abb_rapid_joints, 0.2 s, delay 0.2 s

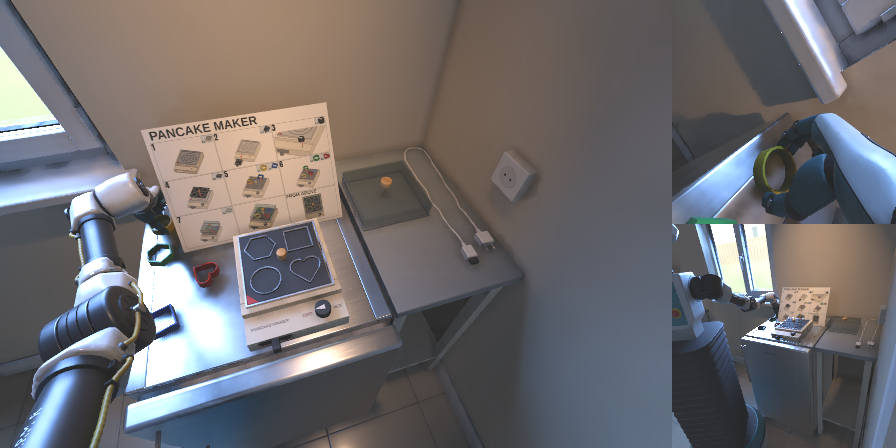R joints 53 19 35 4 -51 -5, 655 -474 871, -4 -17 -98, 98 -19 0, 54, tips 15 11 124, 24 80 126, 6 80 125, -10 40 66, -21 39 60. Torso joints 376. Base. Camera -48 -378 1503, 42 -49 -77, -76 -66 0
MoveAbsJ [53.2,18.7,35.1,4.4,-51.1,-5.4], vmax, fine, tool0;
g_MoveTo 54.2;
Set_thumb [15.2,10.8,124.4];
Set_index [23.8,80.0,125.7];
Set_middle [6.1,80.1,125.3];
Set_ring [-10.0,40.5,66.4];
Set_little [-21.0,38.8,59.8];
Set_torso [375.6];
Set_base [0.0,0.0,0.0];

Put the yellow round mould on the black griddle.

MoveAbsJ [53.0,18.8,36.2,4.5,-52.0,-5.4], vmax, fine, tool0;
g_MoveTo 36.9;
Set_thumb [16.2,27.6,122.3];
Set_index [22.9,72.2,124.2];
Set_middle [6.1,70.7,123.3];
Set_ring [-9.9,40.4,61.2];
Set_little [-20.1,39.3,55.8];
